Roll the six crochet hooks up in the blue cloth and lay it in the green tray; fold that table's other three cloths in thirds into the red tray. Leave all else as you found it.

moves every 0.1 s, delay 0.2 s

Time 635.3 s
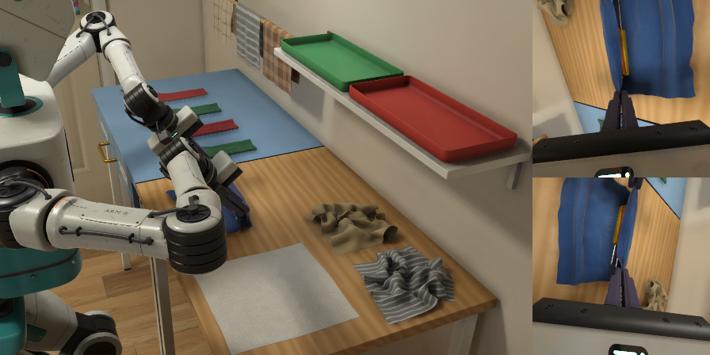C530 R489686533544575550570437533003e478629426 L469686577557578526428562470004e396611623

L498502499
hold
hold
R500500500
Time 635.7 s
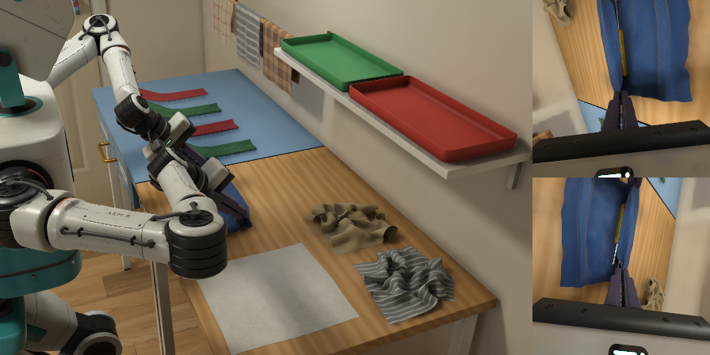C530 R488687532548571551567433531003e478631427 L468687576561574527431567472004e397613623

hold
hold
R500501500500500500506 L500501500500500500505
R499501500500500500513 L500501500500500500512
L500502500
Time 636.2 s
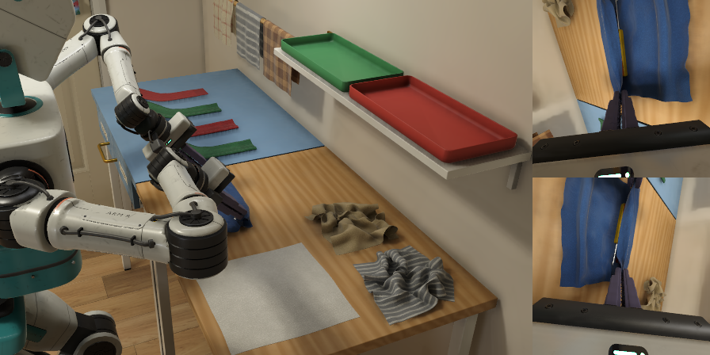C530 R488687532548571551567433531003e478631427 L468687576561575527431567472004e397613623

R500500499500500499514 L499501500500500500505
L499501499
R500500500500500500500
hold
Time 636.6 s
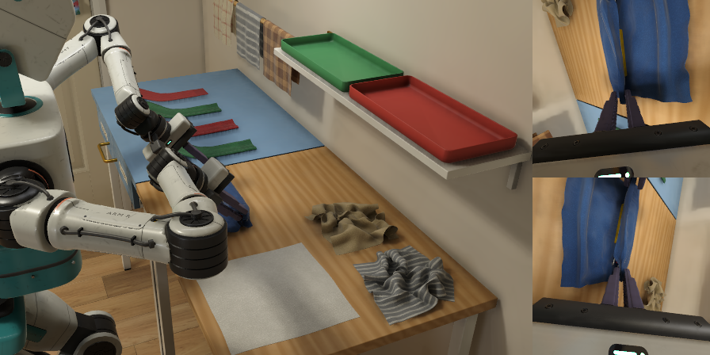C530 R488687532549571551567432531017e478631427 L468687576561575527431567471017e397613623

hold
R500500500
R499500500
R498498498499500501500 L498498500499500501500
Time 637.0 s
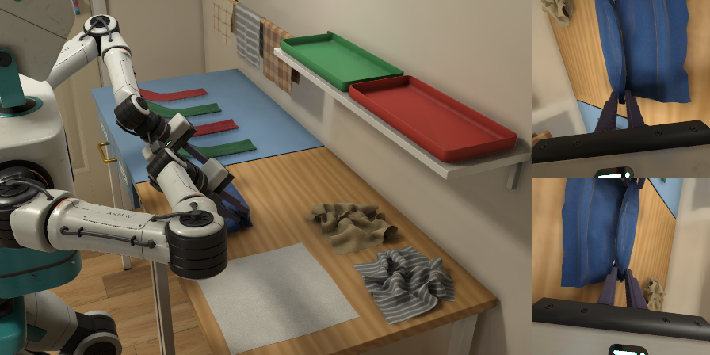C530 R488687532548571551567432531017e478631427 L468687576561575527431567471017e397613623

R496496496498500502503e499490499 L495495500499501502503
R494494494498500503500e498490497 L493493500499501502500e492493503
R493493493498500503500 L491493499498500502500
R493493493498501503500 L490493498498500503500
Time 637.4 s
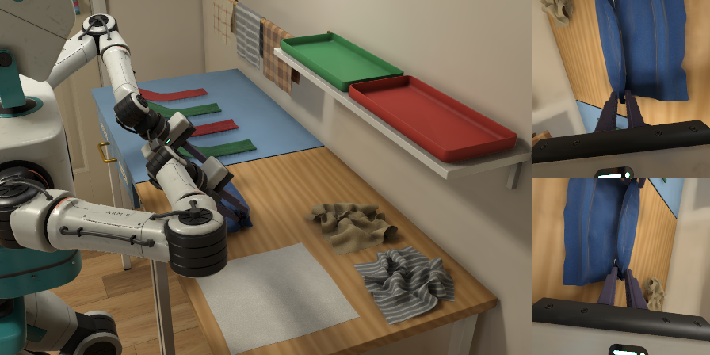C530 R487686531547573550568434532017e478629426 L466686576560576526430565471018e395612624

R493494493498501503500 L490494498498500504503
R492496493496501506500 L489495497496500506500
R490497493493502510505 L487498494494500510500
R488498493491502511500 L487499492493499512500
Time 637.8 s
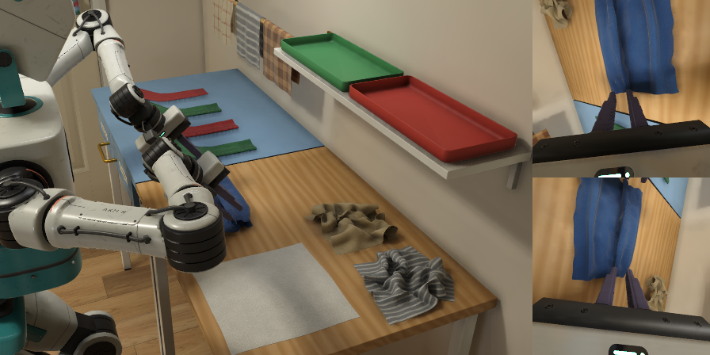C530 R483683528544577547572439534020e477626425 L462683575556580523426560469023e391609625

R487499493491501511503 L486499491493499512505
R487499493492502512500 L485498490493500511500
R488499493492502511500 L486499491493500511500
R489501494492501510500 L487502491493499511500
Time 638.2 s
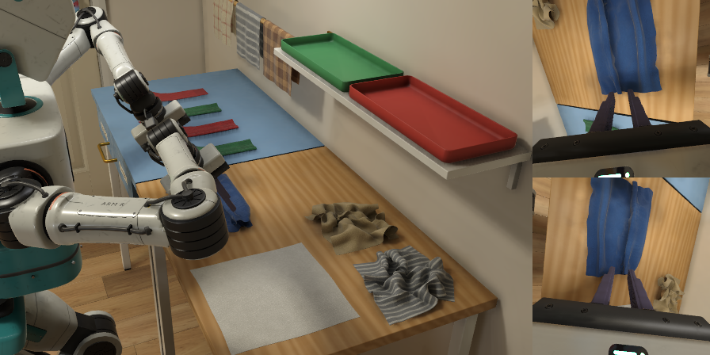C530 R478683524531588535581456538028e478621429 L455682571541590514418543463028e390608626

R489505494493500510500 L487505490494499511500
R489507494493500509500e502498507 L487507490495499510500
R490508494493500509503e502499508 L488508490494499510503
R490508495493500509500e502500510 L488508491494499510500
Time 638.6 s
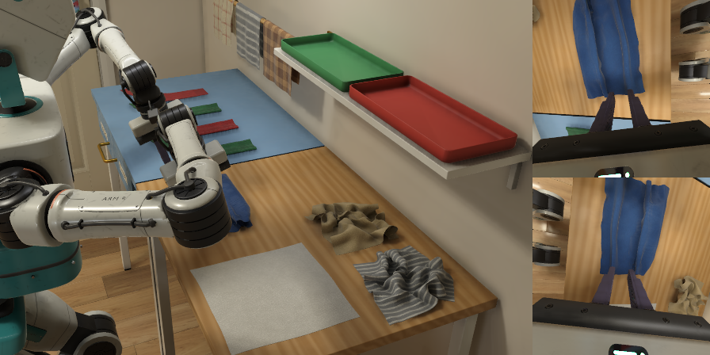C530 R473684521517596524587474541028e479620433 L450683567526597505413525458028e391609625

R491509495493500509504 L489508492494499510504
R493507496493500509500 L491507493494499510500
R494506497493500509500 L493506495495499509500e505504498
R496503498496500506500 L496503497497500506500e503500498
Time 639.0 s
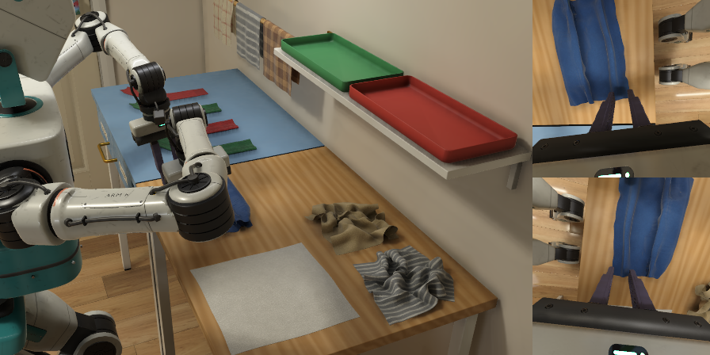C530 R469687519503599513590491543032e480621437 L444687563510599496411508455032e393613625

hold
hold
hold
hold
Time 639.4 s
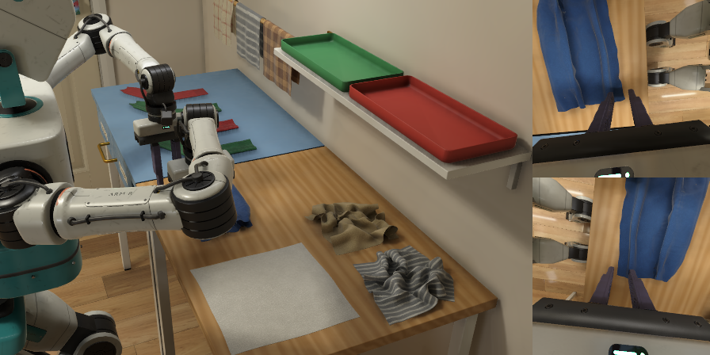C530 R467688518496600508590500543032e480622439 L443688562503600492411499455032e394613625

hold
R500503500 L500503501
R500506500 L501506501
R500509500 L501509500
R501509500 L501510500
R501508500 L500509501
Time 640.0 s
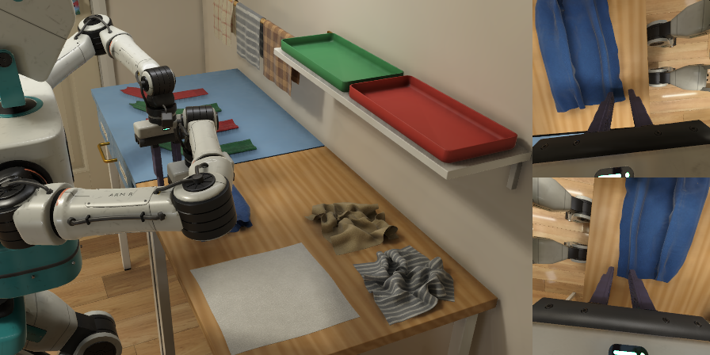C530 R467691518496600508590500543032e480623439 L443690562503600492411499455032e394614625

R500507500 L501507501
hold
hold
hold
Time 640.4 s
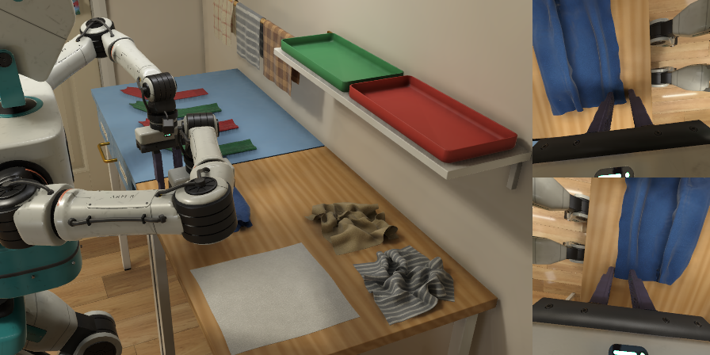C530 R468693518496600508590500543032e481624439 L444693562503600492411499455032e394615625

R500501500 L500501500
R500502500
R500503500 L500502500
R500503500 L500502500
R500503500
